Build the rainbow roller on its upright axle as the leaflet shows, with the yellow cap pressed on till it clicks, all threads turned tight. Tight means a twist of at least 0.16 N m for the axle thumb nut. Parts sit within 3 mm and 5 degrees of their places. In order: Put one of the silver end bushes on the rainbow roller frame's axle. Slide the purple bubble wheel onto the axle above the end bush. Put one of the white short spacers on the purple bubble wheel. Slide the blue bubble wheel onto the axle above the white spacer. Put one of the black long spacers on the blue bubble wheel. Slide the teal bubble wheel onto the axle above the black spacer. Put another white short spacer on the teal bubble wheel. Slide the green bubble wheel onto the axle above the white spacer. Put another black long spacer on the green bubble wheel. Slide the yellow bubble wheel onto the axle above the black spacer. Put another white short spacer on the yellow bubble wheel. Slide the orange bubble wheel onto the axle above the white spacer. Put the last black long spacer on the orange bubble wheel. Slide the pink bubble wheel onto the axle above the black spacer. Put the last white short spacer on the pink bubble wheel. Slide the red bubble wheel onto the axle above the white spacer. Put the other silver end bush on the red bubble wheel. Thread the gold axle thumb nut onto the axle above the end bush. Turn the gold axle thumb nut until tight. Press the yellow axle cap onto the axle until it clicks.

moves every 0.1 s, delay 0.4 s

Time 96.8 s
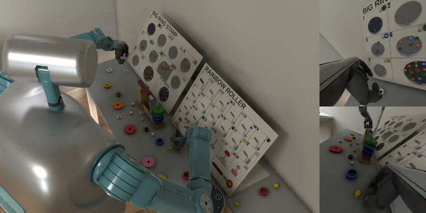C546 R520797476469595501502500600006t518532606i518561608m507544574e529751381 L462777586530595492472500404012t518472607i517434607m506456575e386721519

Rm500500497
Rm500500497
Rt500502500m500500497
R500497500m500500497
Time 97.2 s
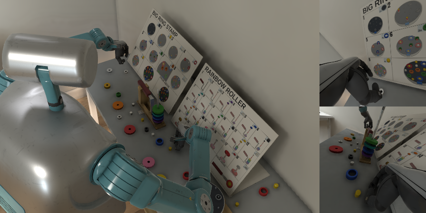C546 R520797476469595501502500600006t518531605i518560607m507544572e529751381 L462777586530595491472500404012t518472607i517434607m506456575e386721519

R500492500m500500497
R500481501t500501499m500500497e508493500
R498472503t500500499i500498499m500500499
R494462509m500500501
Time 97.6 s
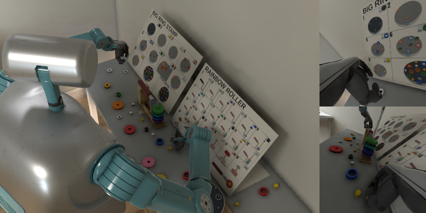C546 R520797476469595501502500600005t518532606i518561607m507544568e529751380 L462777586530595492472500404012t518472607i517434607m506456575e386721519

R490456514
R487453518m500500502
R485452519
R485452519
